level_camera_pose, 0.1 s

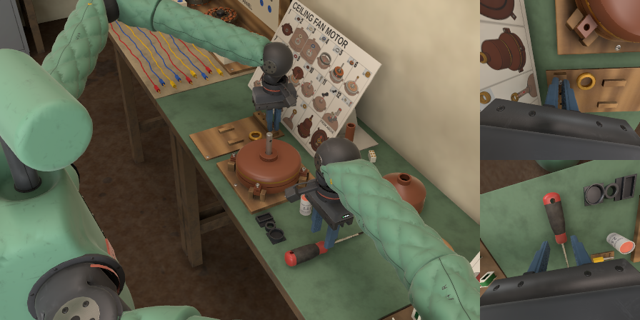R 175 906 816, -5 100 -3, -45 0 90, 42. L 87 930 1241, 0 100 0, -98 0 -20, 8. Camera 963, 0 65 76, 100 1 0
R544726454495600497455500590042 L522732560500600500402500480008

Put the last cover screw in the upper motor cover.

L522728560500600500402500481005
